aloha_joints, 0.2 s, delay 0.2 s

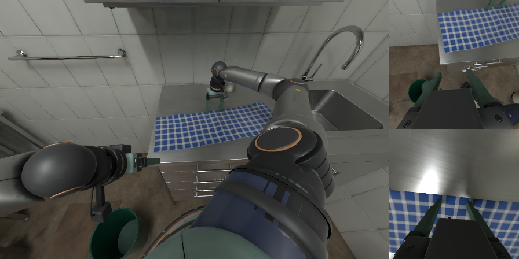R joints 48 80 -51 81 -96 86 -147, 391 -550 924, 0 0 -100, -57 -82 0, 63. L joints 108 12 -98 121 77 -58 71, 331 -99 1038, 26 -43 -86, -72 -68 12, 63. Torso joints 378. Head -48 48. Camera 93 -59 1396, 45 -50 -74, -74 -67 0
[1.885, 0.208, -1.716, 2.104, 1.349, -1.016, 1.240, 0.79, 0.843, 1.403, -0.890, 1.406, -1.677, 1.508, -2.569, 0.79, 0.378, -0.839, 0.839]

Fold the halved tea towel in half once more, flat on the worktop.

[1.885, 0.207, -1.716, 2.101, 1.352, -1.016, 1.237, 0.79, 0.837, 1.394, -0.894, 1.409, -1.683, 1.499, -2.553, 0.79, 0.378, -0.839, 0.839]
